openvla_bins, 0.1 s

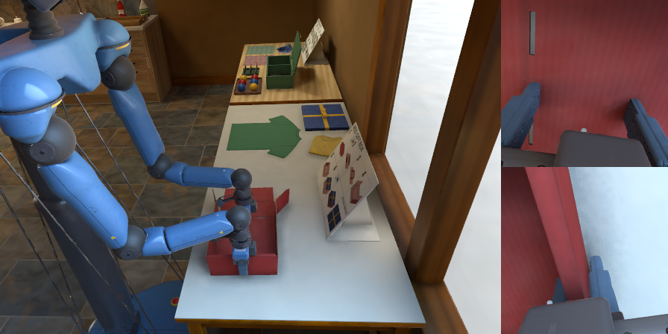R -23 339 1185, 6 84 55, -4 55 -84, 15. L -17 226 1375, 7 82 56, -5 57 -82, 94. Base. Camera 974, -6 -82 -56

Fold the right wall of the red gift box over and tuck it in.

128 129 129 128 128 128 36 128 128 128 128 128 128 255 128 128 128
